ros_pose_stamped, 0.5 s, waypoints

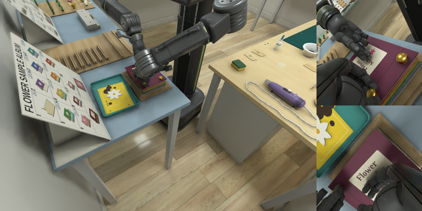R 449 164 886, 23 95 -21, -5 -21 -98, 18, tips 13 24 104, 20 55 105, 5 54 105, -8 34 56, -18 33 50. L 505 227 859, 0 1 -100, 41 91 1, 9, tips 14 -27 104, 20 -48 105, 5 -50 105, -9 -36 47, -18 -36 43. Base. Camera 845 656 1368, -45 -46 -77, -72 69 1
right_pose: {position: {x: 0.4495, y: 0.1641, z: 0.8858}, orientation: {x: -0.774, y: 0.091, z: -0.077, w: 0.622}}
right_gripper: {position: 0.0176}
right_thumb: {thumb_x: 0.0127, thumb_y: 0.0243, thumb_z: 0.1044}
right_index: {index_x: 0.0196, index_y: 0.0548, index_z: 0.1054}
right_middle: {middle_x: 0.0053, middle_y: 0.0542, middle_z: 0.1051}
right_ring: {ring_x: -0.0084, ring_y: 0.0340, ring_z: 0.0558}
right_little: {little_x: -0.0176, little_y: 0.0332, little_z: 0.0497}
left_pose: {position: {x: 0.5049, y: 0.2268, z: 0.8593}, orientation: {x: 0.208, y: 0.978, z: 0.003, w: 0.002}}
left_gripper: {position: 0.0092}
left_thumb: {thumb_x: 0.0137, thumb_y: -0.0274, thumb_z: 0.1041}
left_index: {index_x: 0.0199, index_y: -0.0485, index_z: 0.1051}
left_middle: {middle_x: 0.0048, middle_y: -0.0500, middle_z: 0.1046}
left_ring: {ring_x: -0.0085, ring_y: -0.0360, ring_z: 0.0471}
left_little: {little_x: -0.0184, little_y: -0.0355, little_z: 0.0428}
base: {forward: 0.0000, left: 0.0000, turn_left: 0.000}

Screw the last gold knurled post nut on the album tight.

right_pose: {position: {x: 0.4502, y: 0.1636, z: 0.8815}, orientation: {x: -0.773, y: 0.091, z: -0.078, w: 0.623}}
right_gripper: {position: 0.0219}
right_thumb: {thumb_x: 0.0128, thumb_y: 0.0246, thumb_z: 0.1044}
right_index: {index_x: 0.0198, index_y: 0.0546, index_z: 0.1053}
right_middle: {middle_x: 0.0055, middle_y: 0.0625, middle_z: 0.1060}
right_little: {little_x: -0.0179, little_y: 0.0332, little_z: 0.0495}
left_pose: {position: {x: 0.5070, y: 0.2272, z: 0.8590}, orientation: {x: 0.108, y: 0.994, z: 0.001, w: -0.001}}
left_gripper: {position: 0.0154}
left_thumb: {thumb_x: 0.0139, thumb_y: -0.0237, thumb_z: 0.1044}
left_index: {index_x: 0.0202, index_y: -0.0521, index_z: 0.1053}
left_middle: {middle_x: 0.0050, middle_y: -0.0525, middle_z: 0.1047}
left_ring: {ring_x: -0.0088, ring_y: -0.0354, ring_z: 0.0468}
left_little: {little_x: -0.0178, little_y: -0.0346, little_z: 0.0427}
base: {forward: 0.0006, left: 0.0002, turn_left: -0.001}
